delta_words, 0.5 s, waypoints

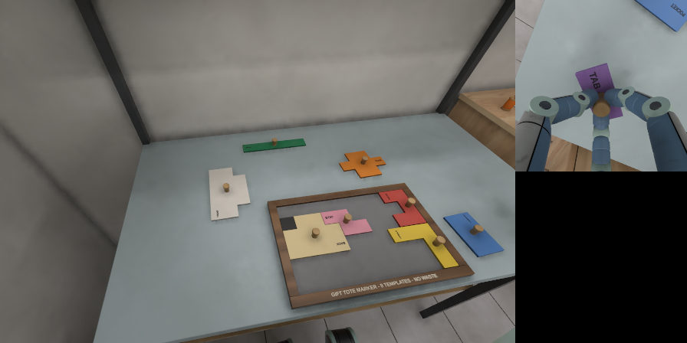R 662 455 315, 0 100 1, -23 0 97, 9, tips 0 -12 146, 11 6 146, -11 6 146. Base. Camera 528, 0 73 68, 100 0 0

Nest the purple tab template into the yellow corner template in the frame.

R left 190 up 12 near 61 ccw 26 close 9t500509496i489494494m510494494 B500500500
